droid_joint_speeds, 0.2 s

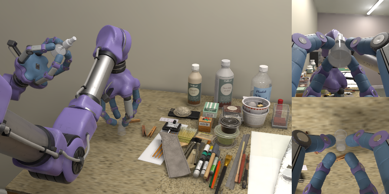R joints 37 -3 78 52 -140 7, 697 -231 60, 12 1 -99, 67 74 9, 31, tips 0 -25 179, 26 0 179, 0 26 178, -25 0 178. L joints 38 -8 49 155 -113 81, 660 -54 288, -10 -82 57, -65 49 58, 33, tips 0 25 178, 27 0 178, 0 -27 179, -26 0 178. Camera -239 -602 601, 87 26 -42, 28 -96 -2

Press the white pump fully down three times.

[0.05, 0.11, 0.32, 0.78, -0.52, 0.43, 0.89, 0.000, 0.024, 0.000, -0.027, 0.000, -0.003, 0.000, -0.022, -0.001, 0.019, 0.000, 0.001, 0.00, 0.00, 0.00, -0.01, 0.00, 0.00, 0.91, 0.000, 0.000, 0.000, 0.000, 0.000, 0.000, 0.000, 0.000, 0.000, 0.000, 0.000, 0.000]
